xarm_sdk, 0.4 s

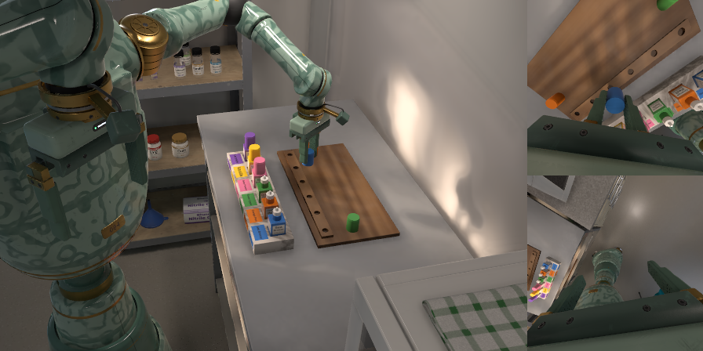R 408 -202 500, 0 0 -100, 0 -100 0, 110. L 309 519 118, 1 -1 -100, -14 -99 1, 29. Base. Camera 822 -502 879, -44 68 -59, 84 54 0
right.set_servo_cartesian([408.4, -201.9, 499.6, 179.9, 0.1, 0.0])
right.set_gripper_position(850)
left.set_servo_cartesian([308.7, 519.4, 118.4, 179.7, -0.4, -8.0])
left.set_gripper_position(226)
base.move(0.0, 0.0, 0.0)

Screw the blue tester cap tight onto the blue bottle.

right.set_servo_cartesian([408.2, -202.0, 499.7, 180.0, 0.1, 0.0])
left.set_servo_cartesian([324.1, 418.4, 145.7, 179.3, 0.4, 31.9])
left.set_gripper_position(180)
